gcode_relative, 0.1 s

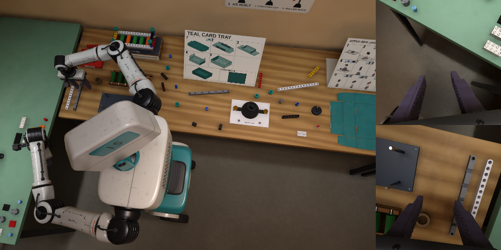R 521 -438 109, 0 0 -100, 100 6 0, 61. L 542 -4 225, 27 21 -94, 62 -78 0, 50. Base. Camera -211 158 1524, 8 -30 -95, -99 -13 -4

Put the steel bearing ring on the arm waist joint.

T1 G91 G1 X-7.1 Y-22.0 Z-12.7 A0.1 B0.0 C-5.5 S60.7
